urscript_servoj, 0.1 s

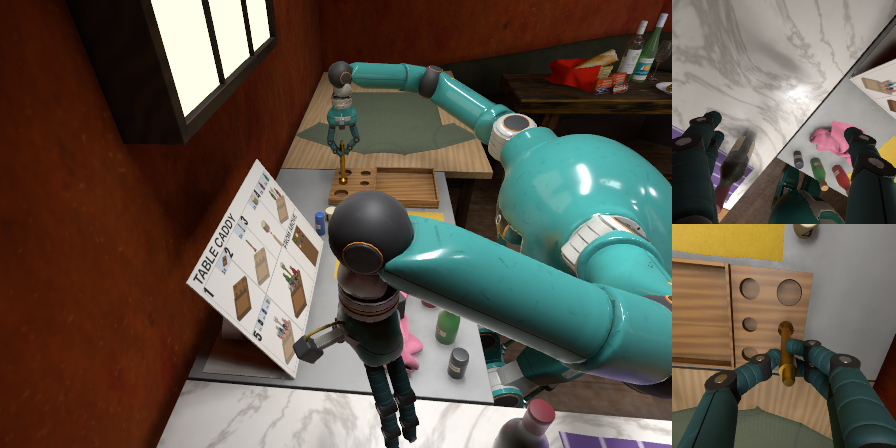R joints 113 87 -68 85 101 -101 23, 547 -391 143, 0 1 -100, 100 6 0, 3, tips 0 -10 145, 12 9 146, -12 10 146. L joints 151 94 -99 75 -72 111 -50, 498 468 267, 0 -1 -100, 47 -88 1, 126, tips 0 75 145, 12 -74 147, -12 -74 147. Torso joints 348. Base. Camera 510 730 711, 5 -79 -61, -100 -3 -4
servoj([1.9809, 1.5199, -1.1869, 1.4878, 1.7667, -1.7576, 0.4008]) # right
rq_move(250) # right
set_thumb([0.000, -0.010, 0.145]) # right
set_index([0.012, 0.009, 0.146]) # right
set_middle([-0.012, 0.010, 0.146]) # right
servoj([2.6300, 1.6408, -1.7205, 1.3016, -1.2627, 1.9454, -0.8658]) # left
rq_move(0) # left
set_thumb([0.000, 0.075, 0.145]) # left
set_index([0.012, -0.074, 0.147]) # left
set_middle([-0.012, -0.074, 0.147]) # left
set_torso([0.348])
set_base([0.000, 0.000, 0.0000])

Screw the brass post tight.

servoj([1.9812, 1.5135, -1.1813, 1.4861, 1.7630, -1.7680, 0.8857]) # right
rq_move(255) # right
set_thumb([0.000, 0.014, 0.131]) # right
set_index([0.012, -0.010, 0.137]) # right
set_middle([-0.012, -0.010, 0.136]) # right
servoj([2.6295, 1.6416, -1.7208, 1.3023, -1.2625, 1.9451, -0.8658]) # left
